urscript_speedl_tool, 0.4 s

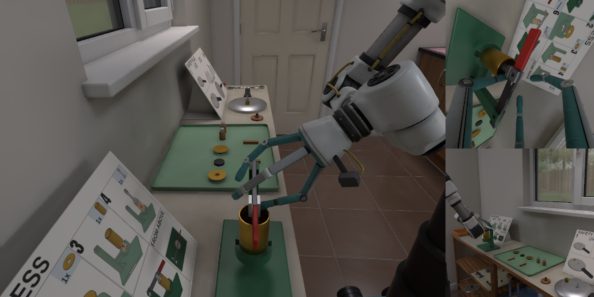R 30 325 404, -77 64 5, -63 -76 15, 58, tips 0 -39 200, 29 17 199, -29 17 199. Base. Camera 525, -2 50 87, 100 4 0

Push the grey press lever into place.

speedl(in_tool([0.000, -0.003, -0.009, 0.00, 0.00, 0.00]), a=5)
rq_move(174)
set_thumb([0.000, 0.004, -0.002])
set_index([0.000, 0.000, 0.000])
set_middle([0.000, 0.000, 0.000])
set_base([0.000, 0.000, 0.000])
